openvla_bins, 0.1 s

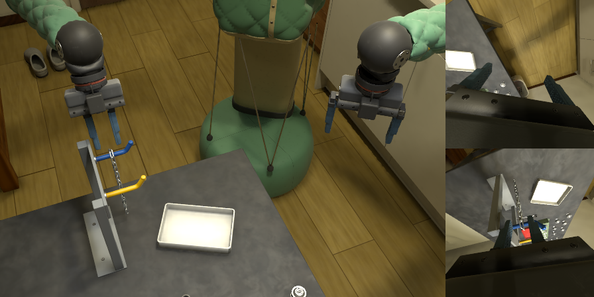R -244 -17 1020, 15 89 42, 95 -25 18, 32. L 275 -35 977, 0 66 75, 97 18 -16, 110. Camera 996, 0 -66 -75

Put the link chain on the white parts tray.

129 134 130 128 128 128 75 128 128 128 128 128 128 255
